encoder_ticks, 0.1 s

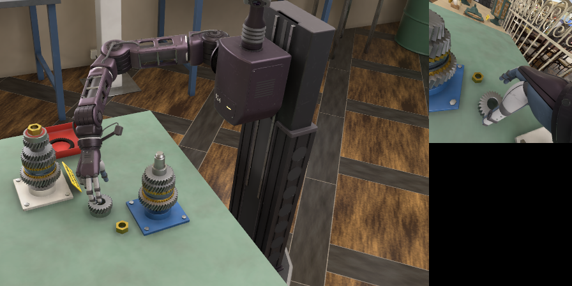R joints 84 25 -101 82 103 -37 -2, 528 47 80, -20 17 -97, 57 82 3, 81, tips 13 -8 104, 20 86 105, 5 87 105, -8 33 56, -18 33 50. Torso joints 598. Base. Camera 846 1045 992, -46 -68 -58, -86 50 10
3002,2335,900,2985,3221,1625,2020,81,13,-8,104,20,86,105,5,87,105,-8,33,56,-18,33,50,598,0,0,2048

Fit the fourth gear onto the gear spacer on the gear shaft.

2977,2331,900,2967,3209,1641,2010,81,13,-8,104,20,86,105,5,87,105,-8,33,55,-17,33,50,597,0,0,2048
